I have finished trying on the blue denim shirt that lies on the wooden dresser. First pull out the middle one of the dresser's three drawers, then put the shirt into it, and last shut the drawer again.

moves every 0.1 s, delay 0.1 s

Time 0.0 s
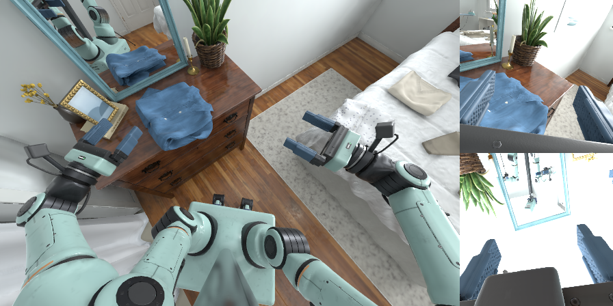C568 R544587302422512561438495421094e570564196 L428591305531512594595489470094e472558218 E509569

hold
R500502500 L500502500
R500506500e499505500 L500506500e496507492
R500511499e499510500 L500511499e494513486
R500517499e499516500 L500517498e492521483
R500520498e500520500 L499520498e492524484
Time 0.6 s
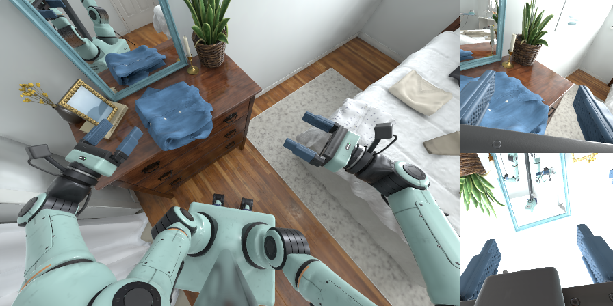C569 R544588301422512561438495421094e570565195 L428592305531512594595489470094e470559214 E509569

R500526500e500522501 L500526500e491526486
R500529501e501523502 L500529501e490526488
R500529501e501522502 L500529501e492525490
R500526500e501522501 L500526500e493524492
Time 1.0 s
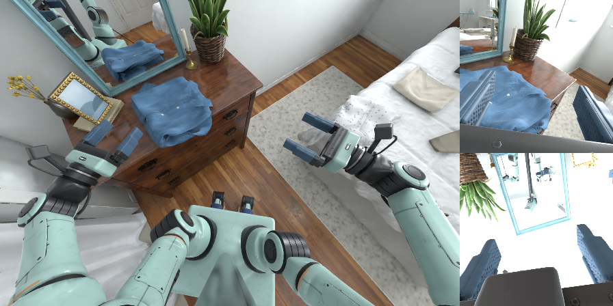C568 R544589301422512561438495421094e570564196 L428592305532512594595489470094e466559209 E509569

R500524500e500521501 L500524500e495523493
R500522501e500521500 L500522500e496523494
R500523501e500522501 L500523501e496523494
R500523501e500522500 L500522501e496524495
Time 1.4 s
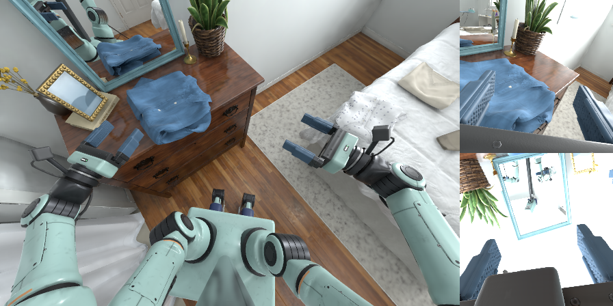C568 R544589301422512561438495421094e570562196 L428593305531512594595489470094e465558207 E509569

R500524500e500522501 L500524501e496524495
R500524500e500523501 L500524500e497524496
R500525500e500523501 L500525500e497525496
R500524500e499524500 L500524500e498525497
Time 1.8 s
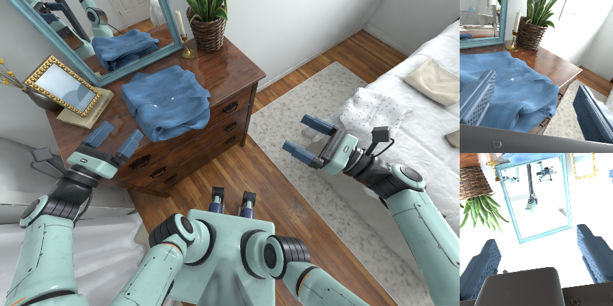C568 R543590300422512561438495421094e570562195 L427593304531512594595489470094e463559204 E509569

R501524501e499524501 L500524501e498526497
R500524501e499525501 L500524501e499527497
R500525501e499526500 L500525501e499528497
R500525500e499527500 L500525500e499529497
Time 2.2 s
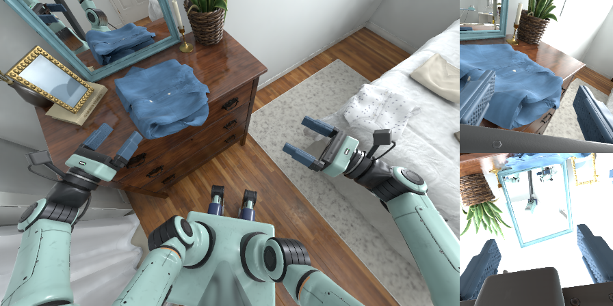C568 R543589299422512561438495422094e569563193 L427593302531512594595489470094e462560201 E509569

R500525500e499527500 L500525500e500529497
R500524500e499528499 L500524500e501529497
R500524500e499528499 L500525500e500530497
R500524500e499528499 L500524500e500530497
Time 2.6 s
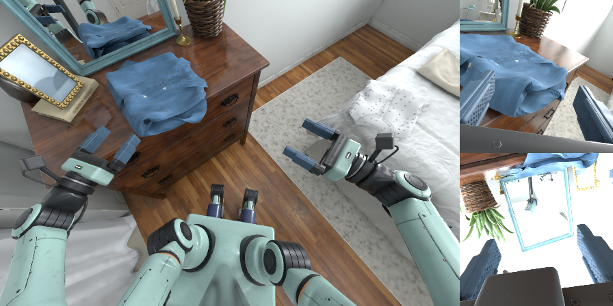C568 R543588296422512561438495422094e569563190 L427592299531512594595489470094e461561197 E509569

R500522500e498527499 L500522500e501530496
R500518499e497527498 L500517499e503530496
R500512499e497521497 L500512499e501523495
L500506499e499514495
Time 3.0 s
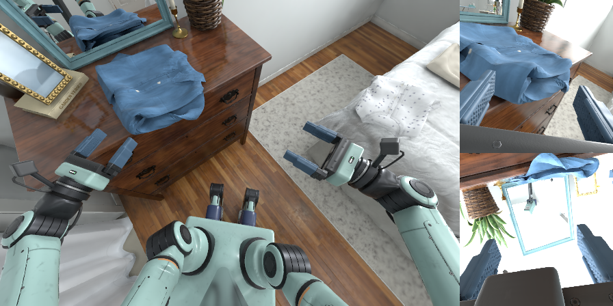C568 R542586292422512561438495422094e567563187 L426589296531512594595489470094e461562192 E509569

hold
R500501500
hold
hold
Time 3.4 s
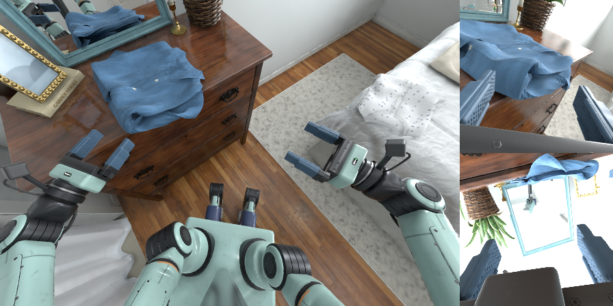C568 R542585292422512561438495421094e567562186 L426589295531512594595489470094e461561191 E509569

hold
E505498
E526490
E558477
E591465
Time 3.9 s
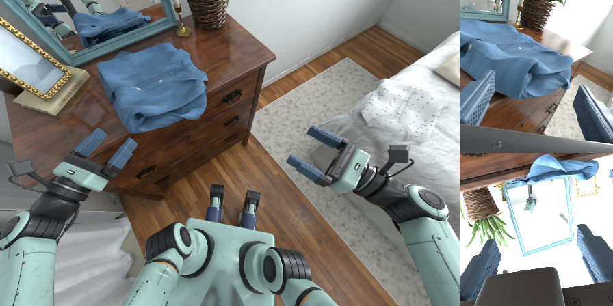C567 R547586288427512567432495427094e563563180 L431589301539512591592489462094e457562194 E514567

E610457
E609457
E587466
E554479
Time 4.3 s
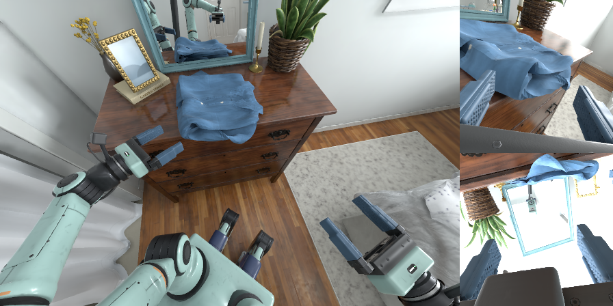C557 R565588260463512592407495463094e533565156 L466592321574512566567489426094e444564214 E539557

hold
hold
hold
hold
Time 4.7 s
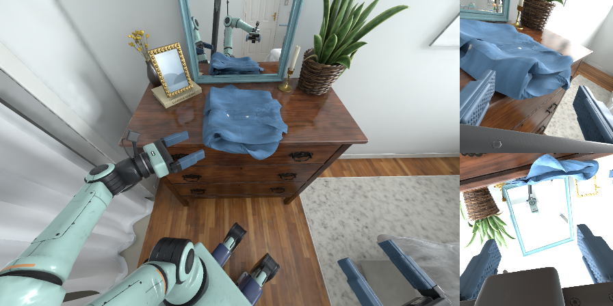C555 R567589254471512595404495471094e526566153 L474593324580512559560489421094e442565219 E544555

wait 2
R501508506500499496500
R502517513500497492493
R503529523500495487500
R505537530500494484494
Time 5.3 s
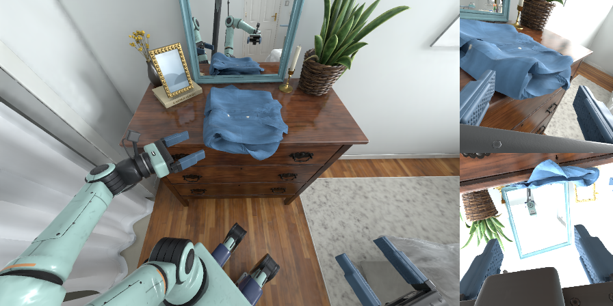C555 R568594258469514594405503468087e531565156 L474593324580512559560489421094e442565219 E544555

R506543534500494481500
R506545535500493480495
R506546535501493479500
R506546535501493479495
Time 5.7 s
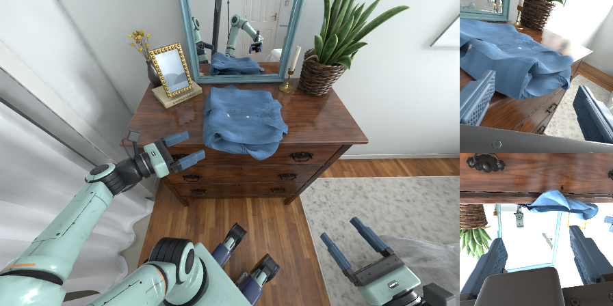C555 R569608269466521592411523461077e541564164 L474593324580512559560489421094e442565219 E544555

R506546535500493479500
R506546535500493479495
R507545535500493479500
R507546535500493479495
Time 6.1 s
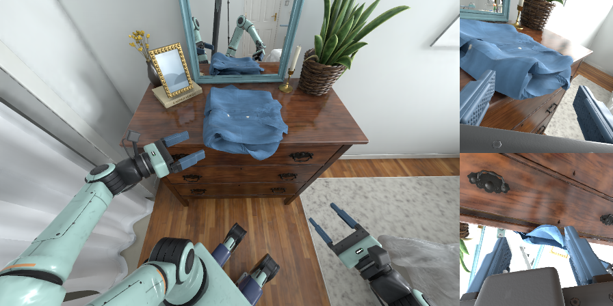C555 R572625282464530588424546454067e554564179 L474593324580512559560489421094e442565219 E544555

R507545535500493479500
R507545535501493479495
R507545535501493479500
R507546535501493479495
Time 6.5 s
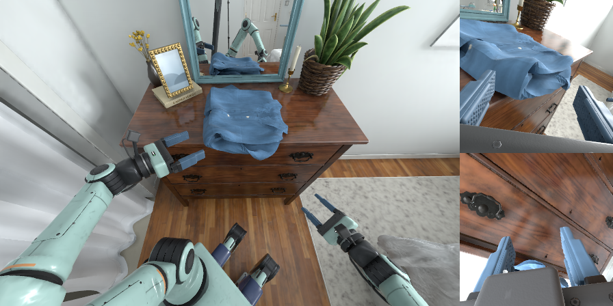C555 R575644297465540585446566447057e565570201 L474593324580512559560489421094e442565219 E544555

R507545536500493479500
R507545535500493479495
R508545535500493479500
R508545535500493480495
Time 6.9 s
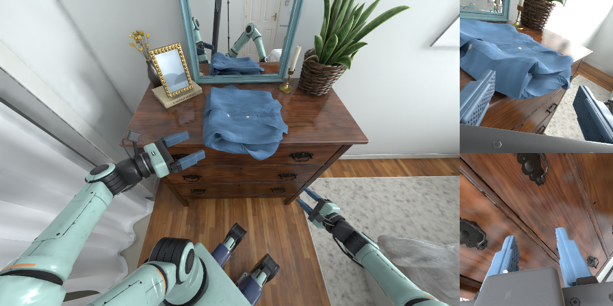C555 R577659308469547582468576444047e569576212 L474593324580512559560489421094e442565219 E544555

R508544535500493480500
R508542534501494481500
R507535528501495483500
R506526521501496487500
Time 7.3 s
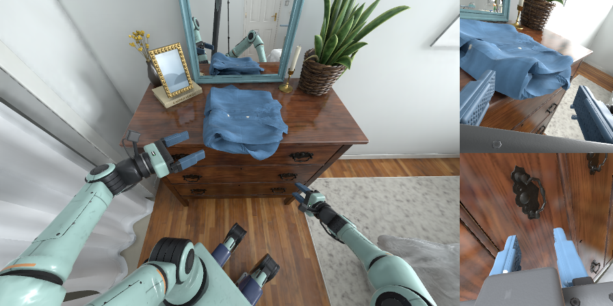C555 R580677322475555580495582443042e573590230 L474593324580512559560489421094e442565219 E544555

R504514511
R501506505500500497497
R501501501500501499497
hold
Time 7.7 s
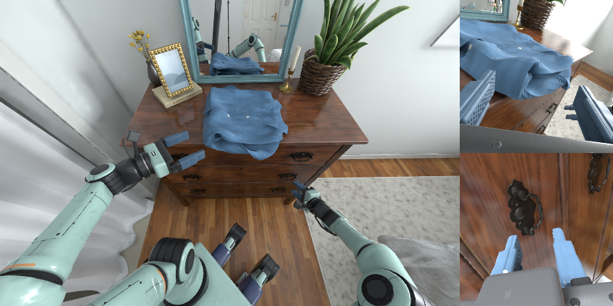C555 R580681326477556580502582443039e573592233 L474593324580512559560489421094e442565219 E544555

R500500500500500500500
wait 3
R500508507500500500495
R500517516500500500486
R500526524
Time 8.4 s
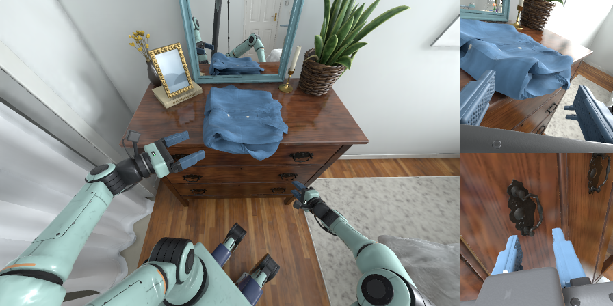C555 R581681326477556580502582443034e574593233 L474593324580512559560489421094e442565219 E544555

R500528528
R499525525e496526523
R497520522
R496514518
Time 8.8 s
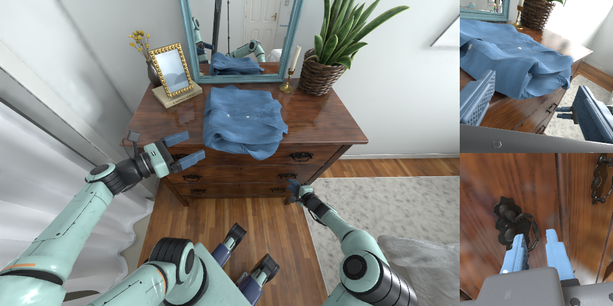C555 R580691335477556579502582443025e574603241 L474593324580512559560489421094e442565219 E544555

R496511515500500500495
R497507511
R499503507
hold
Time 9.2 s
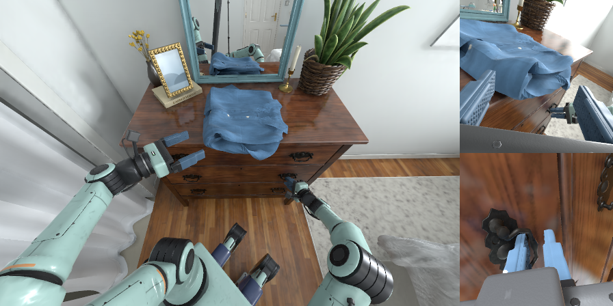C555 R579695341477556579502582443020e572609246 L474593324580512559560489421094e442565219 E544555

R499501503500500500480
hold
hold
hold
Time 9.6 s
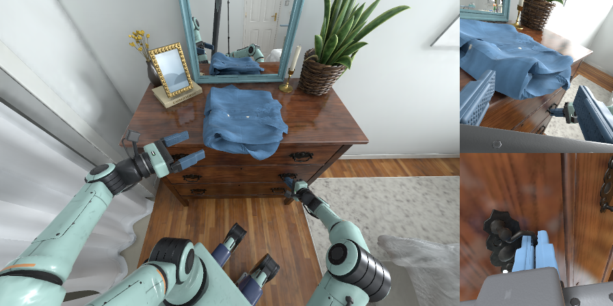C555 R579695342477556580503582443006e572609247 L474593324580512559560489421094e442565219 E544555

hold
hold
R499499493 L500499504499499500500
R499497486 L501497508497498501500
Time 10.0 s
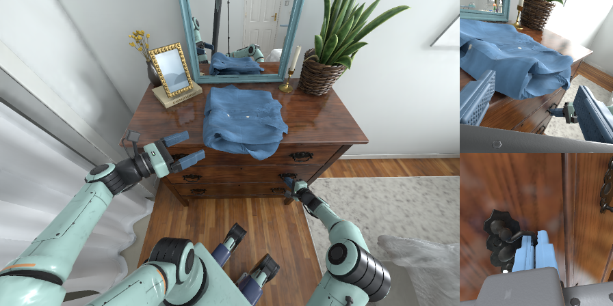C555 R579695342477556580503582443006e572609247 L474593324580512559560489421094e442565219 E544555

R500494478 L501494514494496502500
R500493472 L501492518492495503500
R500496463 L501490523490494503500
R501502454 L501489525489493503500
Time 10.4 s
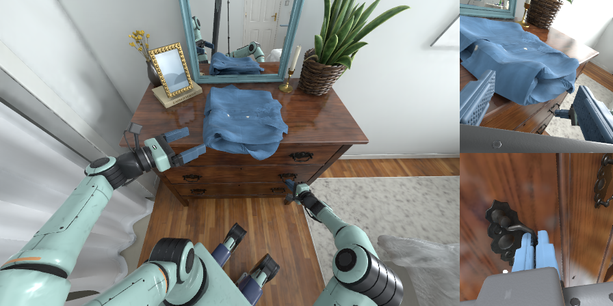C555 R579692337477555580503583444006e573605243 L475591328577518561563486424094e445563221 E544555

R501504447 L501488526489492503500
R501504443 L501488527489492503500
R502504441 L501489527489492503500
R502504440 L501489527489492503500
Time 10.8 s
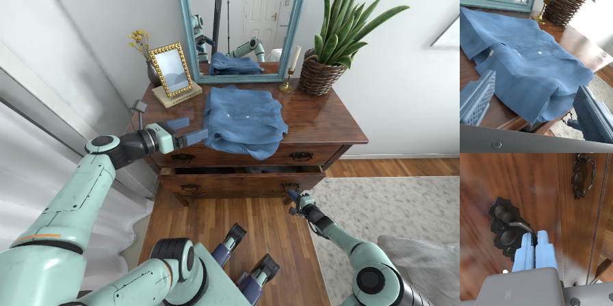C555 R579692320477555580503583444006e577598234 L475587338571530564570478433094e452560228 E544555

R502504440 L501488526489492503500
R502505440 L501488526488493503500
R503505440 L501488526488493503500
R503505440 L501489526488492503500
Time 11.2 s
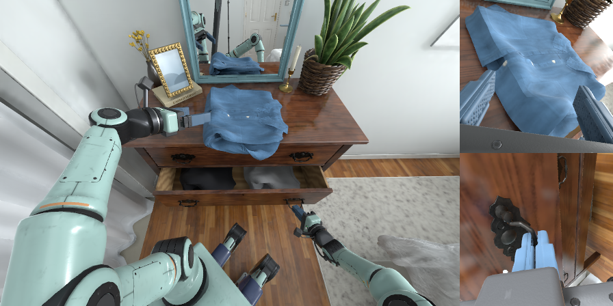C555 R580691298477555580503583444006e580591221 L475582349562544565578471445094e459557239 E544555

R503504441 L501488526489492503500
R503504443 L501488525489492504500
R503504449 L501489523490493503500
R503504456 L501490521491494503500
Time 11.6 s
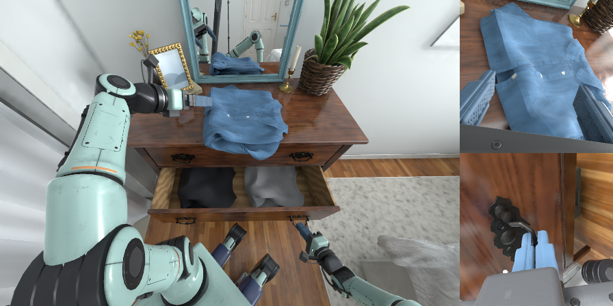C555 R580692281477555580503583444006e581588214 L476578357555554564584467456094e462557248 E544555

R503504465 L501492517493495502500
R503504473 L501494512495496501500
R503503483 L501497506497498501500
hold
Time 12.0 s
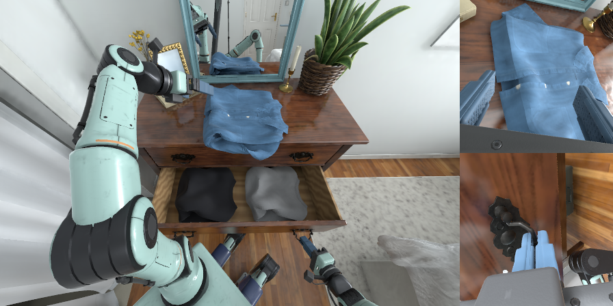C555 R580692268476555580503583444006e582587209 L476575364548562561588466466094e464557258 E544555

hold
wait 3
L501499500
L502499500
hold
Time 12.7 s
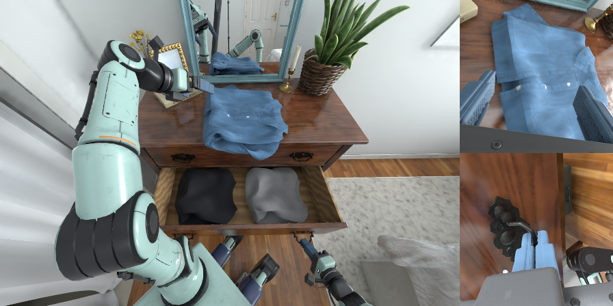C555 R580692267476555580503583444006e582586208 L476575364548563561588466466094e463557258 E544555

hold
hold
L502508503
L504518506
L507531511
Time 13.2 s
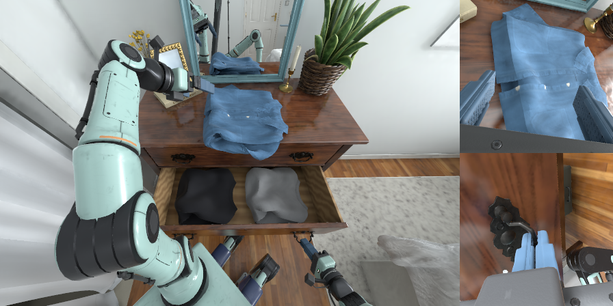C555 R580692267476555580503583444006e582586208 L476575365548563561588466466094e464557258 E544555

L508538514
L509542516
L509541516
L509535513
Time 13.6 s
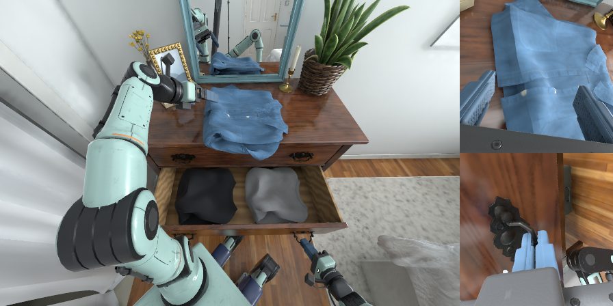C555 R580692267476555580503583444006e582586208 L479588370548563561588466466094e463557260 E544555

L508528511
L507522508
L506518507500500500496
L504512504
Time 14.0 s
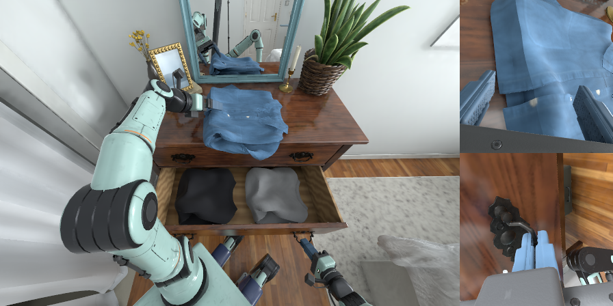C555 R580692267476555580503583444006e582586208 L482600374548563561588466466094e461558264 E544555

L502507502500500499483
L501504500
L500503500500500500490
L500503500500500500490
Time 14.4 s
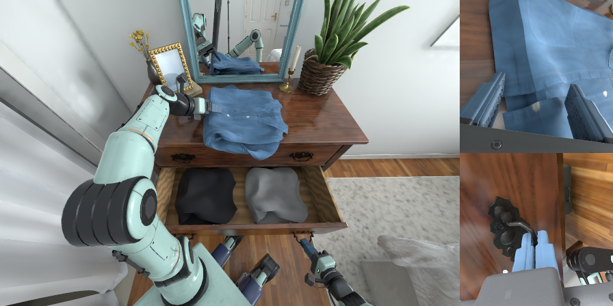C555 R580692267476555580503583444006e582586208 L483603375549563561587465466064e460558265 E544555

L500503500500500500490
L500503500500500500490
L500503500500500501490
L500502500500500501490
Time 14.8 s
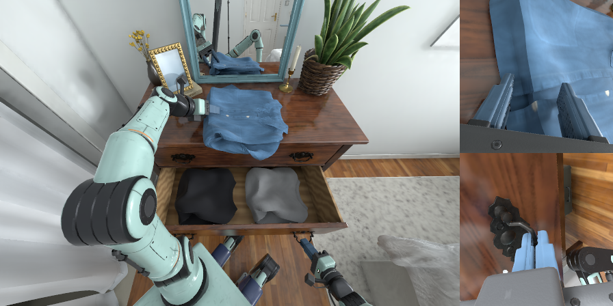C555 R580692267476555580503583444006e582586208 L483604375549563561587465466053e460558265 E544555

L501501500500500500490
L501501499500500500490
L501500499500500500490
L500500500500500500490
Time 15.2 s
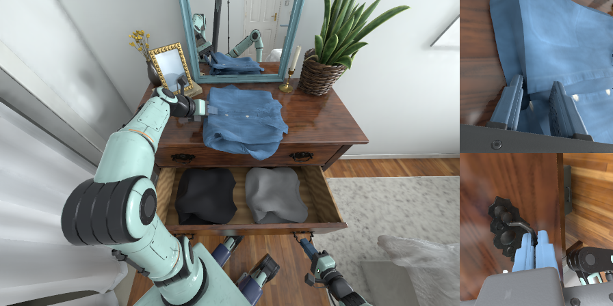C555 R580692267476555580503583444006e582586208 L483605375548563561587465466033e460558265 E544555

L500500500500500500490
L500500500500500500490
L501500500500500500493
L501500500500500500493
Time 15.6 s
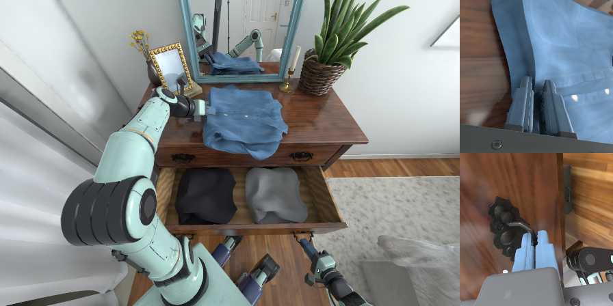C555 R580692267476555580503583444006e582586208 L483605375548563561587465466007e460558265 E544555

hold
hold
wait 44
L503491495501502501500
L507481489501504501500
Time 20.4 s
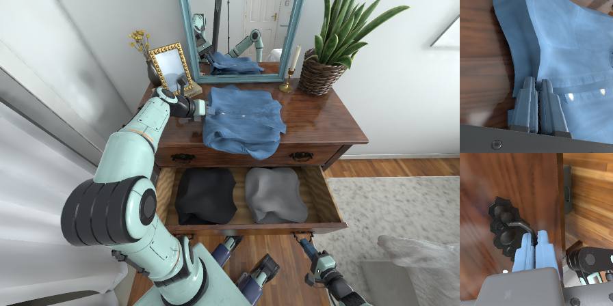C555 R580692267476555580503583444006e582586208 L483605375549563561587465466007e460558265 E544555

L512467481502507501500e508497484
L516458474502509502500
L519453469502511502500
L521454464502512502500
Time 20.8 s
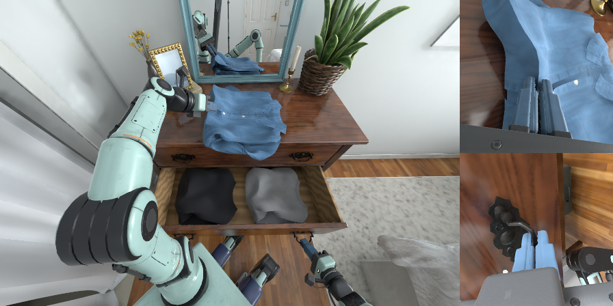C555 R580692267476555580503583444006e582587209 L488591366553562557584469456007e463557258 E544555

L523460461503514502500
L525465458504516503500
L528471454504518503500
L530476451504520504500
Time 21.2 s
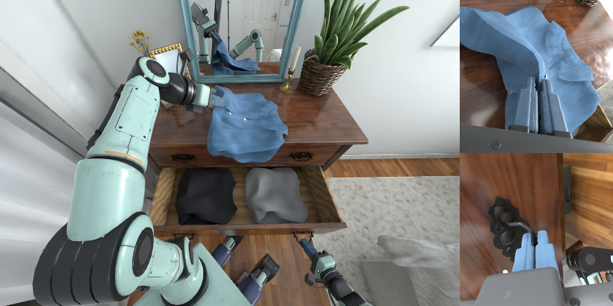C555 R580692267476555580503583444006e582587209 L495578353560562550576473442007e463557252 E544555

L531479448504520504500
L532481447504520503500e497502476
L532483446504520503500e497502477
L532484446504520503500e496502480
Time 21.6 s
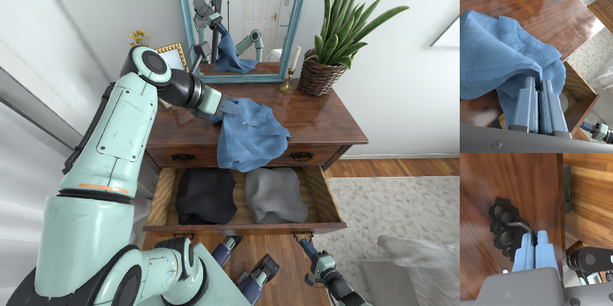C555 R580692267476555580503583444006e582587209 L507571334568563537561480423007e462557243 E544555

L531483446504520504500e494502483
L530483447504520503500e494503486
L528484450504519503500
L525486456503516503500
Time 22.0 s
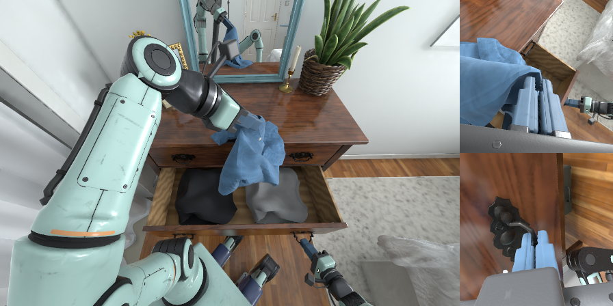C555 R580692267476555580503583444006e582587209 L519564313574564521537488408007e460558234 E544555

L520489465503513502500
L515492475502509501500
L508496486
L504498494500502500500
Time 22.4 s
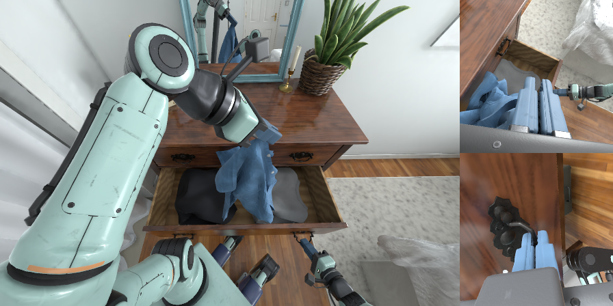C555 R580692267476555580503583444006e582587208 L525561303574565514526491404007e459559233 E544555

L501499499
hold
hold
hold
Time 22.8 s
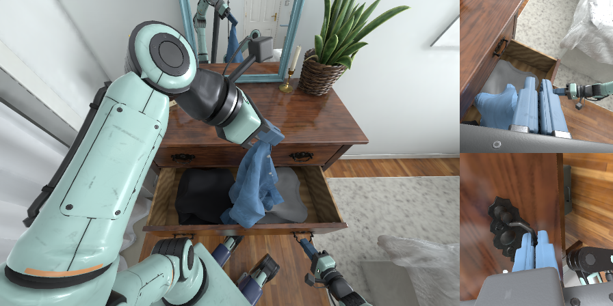C555 R580692267476555580503583444006e582587208 L525560302575565513525491404007e459559233 E544555

hold
hold
hold
hold
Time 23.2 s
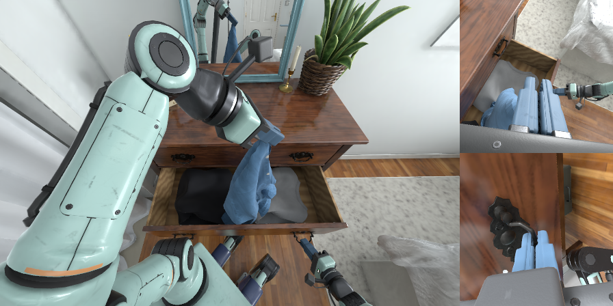C555 R580692267476555580503583444006e582587208 L525560302575565513525491404007e459559233 E544555

hold
hold
hold
hold
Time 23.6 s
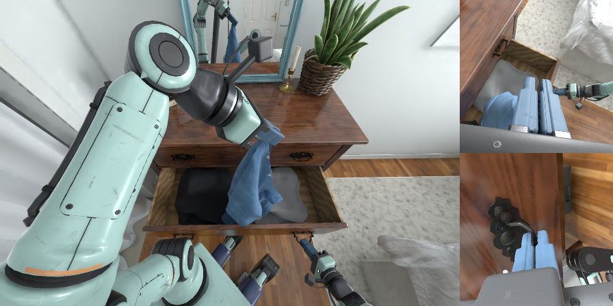C555 R580692267476555580503583444006e582587208 L525560302575565513525491404007e459559233 E544555

hold
hold
hold
hold
hold
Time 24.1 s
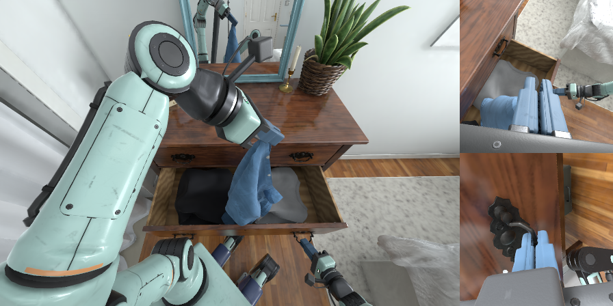C555 R580692267476555580503583444006e582587208 L525560302575565513525491404007e459559233 E544555

hold
hold
hold
hold
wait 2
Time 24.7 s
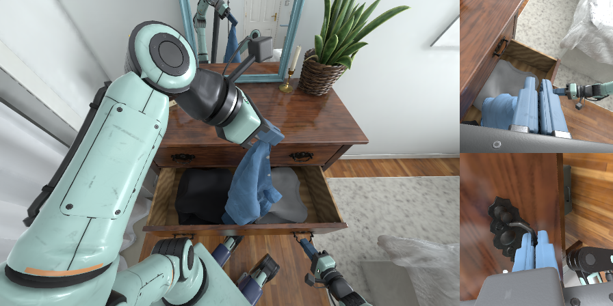C555 R580692267476555580503583444006e582587208 L525560302575565513525491404007e459559233 E544555

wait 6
L501509504501504501500
L500519508501508502500
L500533515502513503500
L500543519504517503500
L500552519504518503500
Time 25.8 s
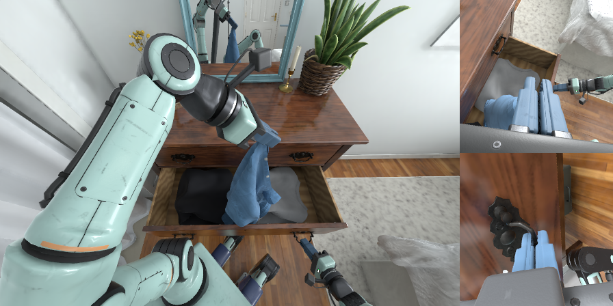C555 R580692267476555580503583444006e582587209 L525568306574567506514493401007e456558239 E544555

L501557516504517503500
L503560511503513503500
L505561507502508502500e499499513
L506561503501505501500e501499509
